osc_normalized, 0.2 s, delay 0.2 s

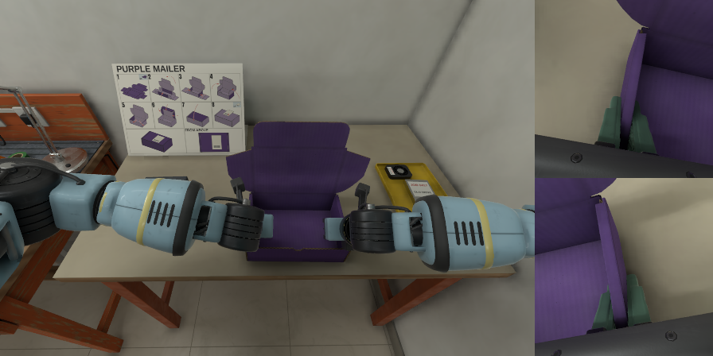R 490 -185 23, 53 -1 -85, -1 -100 1, 9. L 489 45 43, 54 1 -84, -2 -100 -2, 9. Base. Head 0 47. Camera 172 0 556, 68 0 -73, 0 -100 0

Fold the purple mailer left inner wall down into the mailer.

[0.000, 0.000, 0.000, 0.000, 0.000, 0.000, 1.00, 0.000, 0.000, -0.061, -0.015, 0.006, -0.004, 0.85, 0.000, 0.000, 0.000, 0.000, 0.000]
